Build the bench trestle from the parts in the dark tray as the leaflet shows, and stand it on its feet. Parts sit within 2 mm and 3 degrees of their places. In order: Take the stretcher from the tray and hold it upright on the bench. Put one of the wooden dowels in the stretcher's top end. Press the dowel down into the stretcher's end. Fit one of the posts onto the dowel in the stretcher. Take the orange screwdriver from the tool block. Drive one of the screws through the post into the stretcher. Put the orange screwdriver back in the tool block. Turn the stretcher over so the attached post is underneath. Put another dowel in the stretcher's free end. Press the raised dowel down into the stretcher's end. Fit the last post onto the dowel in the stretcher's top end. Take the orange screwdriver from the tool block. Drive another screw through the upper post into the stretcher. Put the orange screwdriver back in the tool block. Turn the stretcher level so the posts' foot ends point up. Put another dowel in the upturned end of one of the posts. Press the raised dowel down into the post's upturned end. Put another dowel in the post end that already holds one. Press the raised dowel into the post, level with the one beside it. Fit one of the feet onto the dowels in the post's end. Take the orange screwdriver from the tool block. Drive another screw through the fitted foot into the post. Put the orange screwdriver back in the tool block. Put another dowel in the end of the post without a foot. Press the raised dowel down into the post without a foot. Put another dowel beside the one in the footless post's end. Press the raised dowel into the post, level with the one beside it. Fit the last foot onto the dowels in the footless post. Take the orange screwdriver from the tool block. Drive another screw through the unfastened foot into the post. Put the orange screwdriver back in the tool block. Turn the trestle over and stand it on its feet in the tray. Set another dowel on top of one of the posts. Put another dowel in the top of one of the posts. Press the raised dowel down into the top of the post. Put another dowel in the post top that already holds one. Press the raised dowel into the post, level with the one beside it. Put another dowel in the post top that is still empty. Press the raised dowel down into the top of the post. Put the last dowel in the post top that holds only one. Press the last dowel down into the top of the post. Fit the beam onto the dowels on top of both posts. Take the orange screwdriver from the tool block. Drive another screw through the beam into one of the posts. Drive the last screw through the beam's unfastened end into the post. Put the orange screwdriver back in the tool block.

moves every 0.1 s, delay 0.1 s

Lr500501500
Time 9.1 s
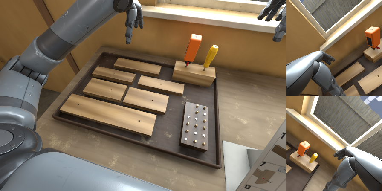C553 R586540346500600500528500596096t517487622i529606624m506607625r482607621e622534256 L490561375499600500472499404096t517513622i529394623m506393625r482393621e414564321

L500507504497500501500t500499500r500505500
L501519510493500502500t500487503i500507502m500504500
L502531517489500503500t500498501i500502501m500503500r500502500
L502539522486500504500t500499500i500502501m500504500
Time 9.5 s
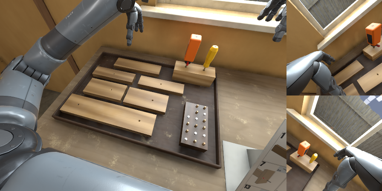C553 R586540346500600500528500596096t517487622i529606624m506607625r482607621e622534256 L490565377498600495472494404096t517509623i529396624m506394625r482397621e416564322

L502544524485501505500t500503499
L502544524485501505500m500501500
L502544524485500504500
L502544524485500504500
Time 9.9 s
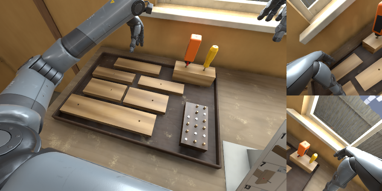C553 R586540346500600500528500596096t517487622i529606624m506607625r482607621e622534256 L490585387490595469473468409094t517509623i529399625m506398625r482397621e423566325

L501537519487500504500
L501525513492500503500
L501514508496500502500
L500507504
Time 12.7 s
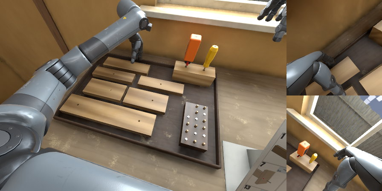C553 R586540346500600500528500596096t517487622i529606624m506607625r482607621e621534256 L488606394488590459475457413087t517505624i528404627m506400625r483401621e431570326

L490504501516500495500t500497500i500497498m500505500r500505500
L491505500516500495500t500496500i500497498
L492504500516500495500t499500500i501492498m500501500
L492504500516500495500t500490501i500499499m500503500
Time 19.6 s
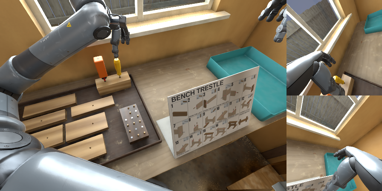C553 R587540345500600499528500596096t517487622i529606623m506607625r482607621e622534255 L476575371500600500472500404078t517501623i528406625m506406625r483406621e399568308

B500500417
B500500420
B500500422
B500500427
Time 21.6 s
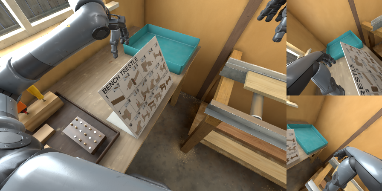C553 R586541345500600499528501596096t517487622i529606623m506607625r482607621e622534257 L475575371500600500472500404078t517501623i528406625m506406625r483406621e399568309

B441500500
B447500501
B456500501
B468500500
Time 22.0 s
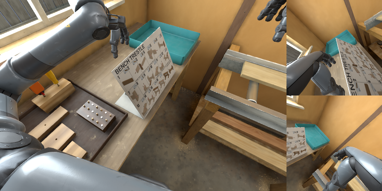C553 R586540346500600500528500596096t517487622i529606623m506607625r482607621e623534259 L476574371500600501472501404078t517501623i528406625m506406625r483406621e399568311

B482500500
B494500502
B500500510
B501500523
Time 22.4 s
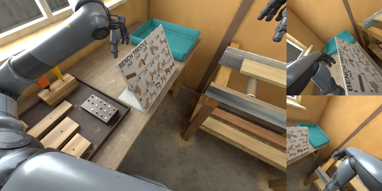C553 R586540346500600500528500596096t517487622i529606623m506607625r482607621e622534257 L476574371500600501472501404078t517501623i528406625m506406625r483406621e399568309

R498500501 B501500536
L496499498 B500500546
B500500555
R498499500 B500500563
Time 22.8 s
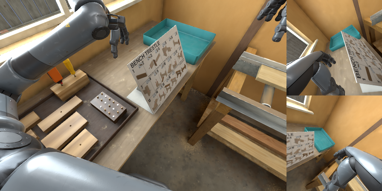C553 R586540346500600500528500596096t517487622i529606623m506607625r482607621e622534253 L475575371500600500472500404078t517501623i528406625m506406625r483406621e400568309

B500500569
R500501502 L500500501 B500500574
B500500578
L498500499500499500500 B500500579
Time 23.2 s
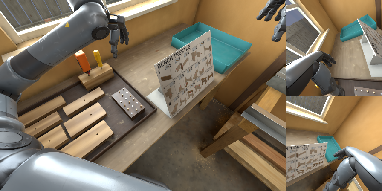C553 R586540346500600499528501596096t517487622i529606623m506607625r482607621e622534252 L475575371500600500472500404078t517501623i528406625m506406625r483406621e400568310

B500500579
B500500577
B500500572
L501499499 B500500567
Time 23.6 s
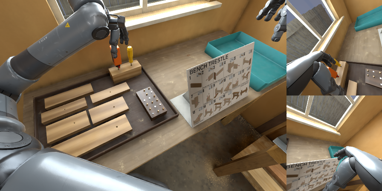C553 R586540346500600499528500596096t517487622i529606623m506607625r482607621e622534253 L475575371500600500473500404078t517501623i528406625m506406625r483406621e401568310

B500500559
B500500550
R501500499 B500500540
R502500499 L502500500 B500500529
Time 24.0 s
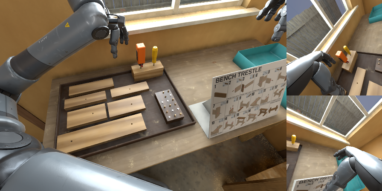C553 R586540346500600499528500596096t517487622i529606623m506607625r482607621e622534254 L475575371500600500473500404078t517501623i528406625m506406625r483406621e400568308

B500500518
R502500499 L502500500500501500500
R502500498 L502499499
hold
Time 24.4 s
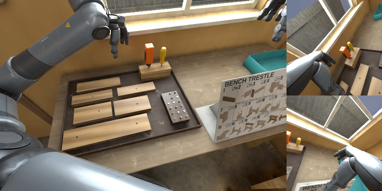C553 R586540346500600499528500596096t517487622i529606623m506607625r482607621e622534256 L475575371500600500472500404078t517501623i528406625m506406625r483406621e398568307

hold
hold
hold
L490511507503506497500t500503500i500497500m500497500r500497500
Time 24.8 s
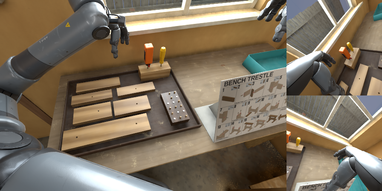C553 R586540345500600500528500596096t517487622i529606623m506607625r482607621e622534256 L476575371500600500472500404078t517501623i528406625m506406625r483406621e398568307

L480522514506513494500t500508500i501493500m500492500r499491500
L471532519508517491500i501493500m500492500r499492500
L465537522509520490500i500495500
L462541521510522489500
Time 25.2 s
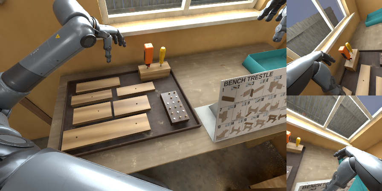C553 R586540346500600500528500596096t517487622i529606623m506607625r482607621e621534256 L467585377511599508453512412093t517508623i529398625m506398625r482398621e392574297

L461542519511522489500
L459542515511521489500
L458541511511521489500e508523486
L458542507511522489500e515524497
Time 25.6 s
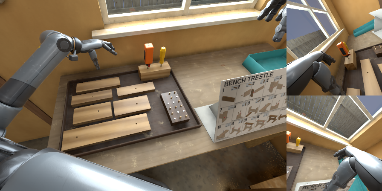C553 R586540345500600500528500596096t517487622i529606623m506607625r482607621e622534256 L453600384529595515434531432094t517509623i529399625m506397625r482398621e389583282

L459542503511522490500e519520507
L460540499511522490500
L462538497510522490500
L471529496508517492500
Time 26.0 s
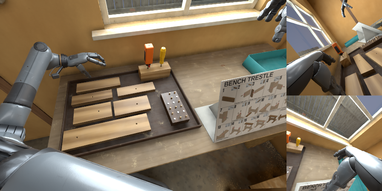C553 R586540345500600500528500596096t517487622i529606623m506607625r482607621e622534256 L433620386552584517423554466094t517509623i529399625m506397625r482398621e397592284

L481519497505512495500
L489510498503507499500
L495504499501503500500
L498501499
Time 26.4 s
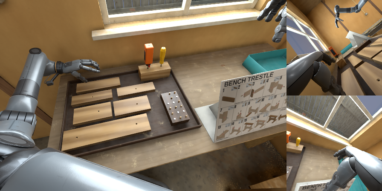C553 R586540345500600500528500596096t517487622i529606623m506607625r482607621e622534256 L426627385560579514423562482094t517509623i529399625m506397625r482398621e402591294

hold
hold
L493492487
L484485475
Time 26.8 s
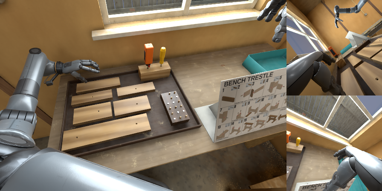C553 R586540345500600500528500596096t517487622i529606623m506607625r482607621e622534256 L425627384560579514423562482094t517509623i529399625m506397625r482398621e402590295

L470489479
L461497491500501500500
L467506504
L481512510
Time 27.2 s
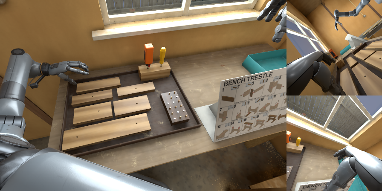C553 R586540346500600500528500596096t517487622i529606623m506607625r482607621e622534257 L414623378560579514423561482094t517509623i529399625m506397625r482398621e397589291

L491510508
L496505503
hold
hold
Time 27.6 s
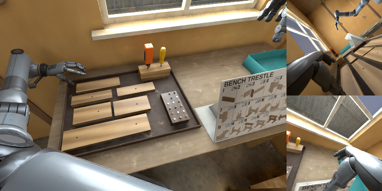C553 R586541345500600499528500596096t517487622i529606623m506607625r482607621e621534256 L408627380560579513423561482094t517509623i529399625m506397625r482398621e399584298

hold
hold
hold
hold
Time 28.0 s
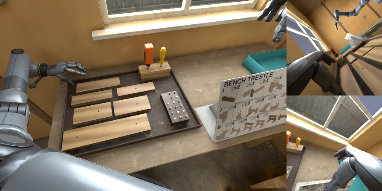C553 R586540345500600500528500596096t517487622i529606623m506607625r482607621e622534256 L408627380560579513423561482094t517509623i529399625m506397625r482398621e400584298

L500505500
L501511501500499500500
L501515502
L501515501500499500500
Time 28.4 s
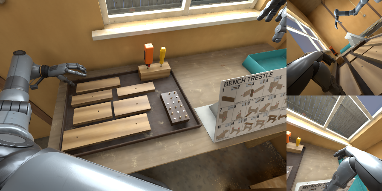C553 R586540346500600500528500596096t517487622i529606623m506607625r482607621e622534256 L408630380560579514423561482094t517509623i529399625m506397625r482398621e401584300

L501512501
L500510500
L500506500
L501505499
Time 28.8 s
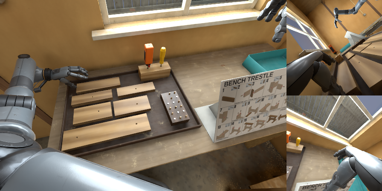C553 R586540345500600500528500596096t517487622i529606623m506607625r482607621e622534256 L408635380560579514423561481094t517509623i529399625m506397625r482398621e403583303

L503504500
L506502502
L507500502
L507499501
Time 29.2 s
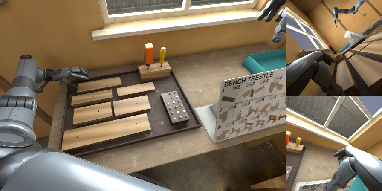C553 R586540345500600500528500596096t517487622i529606623m506607625r482607621e622534256 L409636381559579514423561481095t517510623i529399625m506397625r482398621e404583303

L507499501
L507499502t500498501
L507500502
L507500501
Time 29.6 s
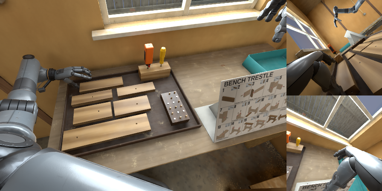C553 R586540345500600500528500596096t517487622i529606623m506607625r482607621e622534256 L412636382559579514423561481095t517510623i529399625m506397625r482398621e404586301

L507500501
L507500502
L507500502t500498501
L507500501
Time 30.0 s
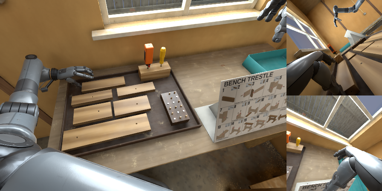C553 R586540345500600500528500596096t517487622i529606623m506607625r482607621e622534256 L415636382559579514423561481094t517509623i529399625m506397625r482398621e404587300

L507500501
L506499501
L506499502
L507500502
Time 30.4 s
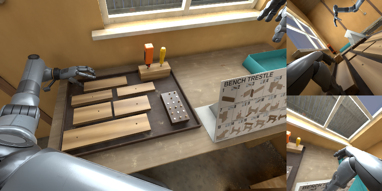C553 R586540345500600500528500596096t517487622i529606623m506607625r482607621e622534256 L418636383559579514423561481093t517508623i529399625m506397625r482398621e404589299

L508500502
L509500502e499502496
L510500502t500499500
L511499502
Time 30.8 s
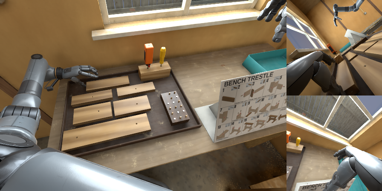C553 R586540345500600500528500596096t517487622i529606623m506607625r482607621e622534256 L421636384559579514423561481093t517508623i529399625m506397625r482398621e405590298

L512500502
L511500502
L511500502
L511499503
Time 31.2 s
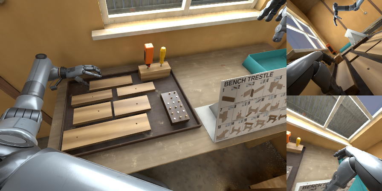C553 R586540345500600500528500596096t517487622i529606623m506607625r482607621e622534256 L426636385559579514423561481094t517509623i529399625m506397625r482398621e405591297

L511500503t501499500
L511500503
L511500503
L511499503
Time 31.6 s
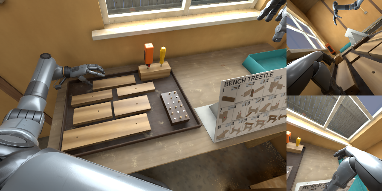C553 R586540345500600500528500596096t517487622i529606623m506607625r482607621e622534256 L431636386559579514423561481094t517509623i529399625m506397625r482398621e407593297

L511499502t500499500
L511500502
L512500502t500498500
L511500502t500497500
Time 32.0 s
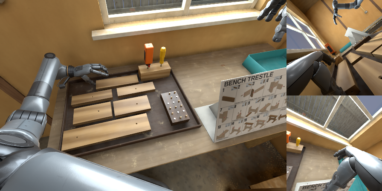C553 R586540345500600500528500596096t517487622i529606623m506607625r482607621e622534256 L436636387559579514423561481094t517509622i529399625m506397625r482398621e408594297

L507500501t500495501
L502498501
L499490500
L498482499
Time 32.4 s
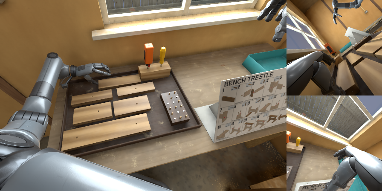C553 R586540345500600500528500596096t517487622i529606623m506607625r482607621e622534256 L438635388559579514423561481091t517506623i529399625m506397625r482398621e409595297

L497479499t499502500
L497480499t499504500
L498487500
L499496500t500502500
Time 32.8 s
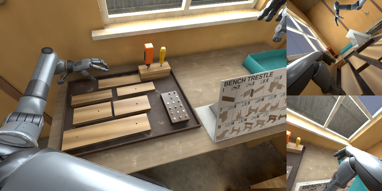C553 R586540345500600500528500596096t517487622i529606623m506607625r482607621e622534256 L437628387559579514423561481092t517507623i529399625m506397625r482398621e406594295

hold
L500500500
L501500500500499501500t500497501i500501500m500503500r500503500
L503501500497492502500t500495501i500503500m500505500r500505500e492503486
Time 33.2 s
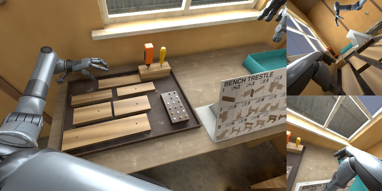C553 R586540345500600500528500596096t517487622i529606623m506607625r482607621e622534256 L437626387559579514423561481094t517509623i528399625m506397625r482398621e406594294

L506504500493485504500t500496500i500502499m500505500
L509505500491478506500t500496500i500499499m500505500r500505500
L512505501490474506500t500497499i500497498m500504500r500504500
L513503501489472507500t500497500i500496498
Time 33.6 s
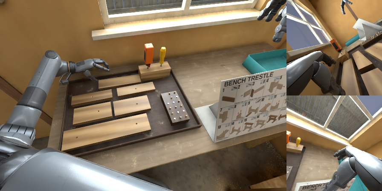C553 R586540345500600499528500596096t517487622i529606623m506607625r482607621e622534256 L439628388551584518425554461082t517504624i528406627m506403625r483403621e402596285

L514502502489471507500t500496500i501494498
L515500502489471507500t500482501i500503500m500506500e491498484
L515500502489472507500t499500500i500496498m500501500e504507492
L515501503490472507500t500504500i501495498m500499500e517517498
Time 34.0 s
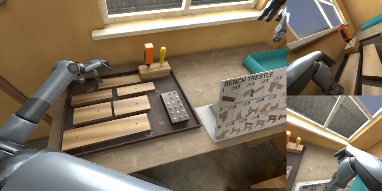C553 R586540345500600500528500596096t517487622i529606623m506607625r482607621e622534256 L445630389531593520449534421067t517492624i527409628m506408625r483406621e396596276

L514504503490472507500t500509499i501492497e527524503
L512507503489472507500i501494497
L511508503489471507500
L511509504489471508500
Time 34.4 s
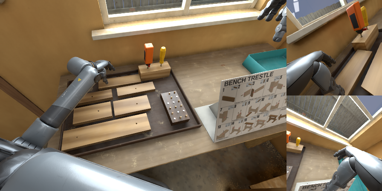C553 R586540345500600500528500596096t517487622i529606623m506607625r482607621e621534256 L450632390514598514483516403078t517500624i528404626m506406625r483406621e406604277

L510510503488472508500i500502499
L507508502491479506500
L505505502494486504500i500503500
L502502501497492503500
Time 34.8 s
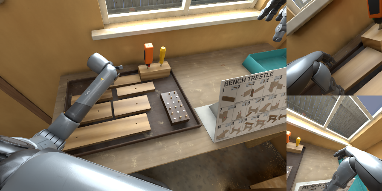C553 R586540345500600500528500596096t517487622i529606623m506607625r482607621e621534256 L453636391502600503518502402078t517501624i528405624m506406625r483406621e419609285

L501501500498496502500
hold
hold
hold
L510493496496500499500t500505500i500495500m500495500r500495500
